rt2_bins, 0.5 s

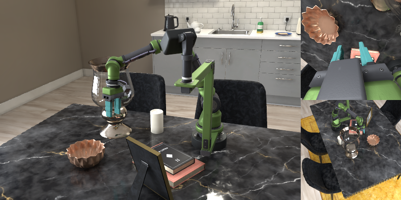R 396 221 981, 4 9 -99, -20 -97 -10, 46. Camera -237 1309 1502, 36 -87 -35, -93 -37 -3

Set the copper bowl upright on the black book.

0 164 170 64 133 133 115 129
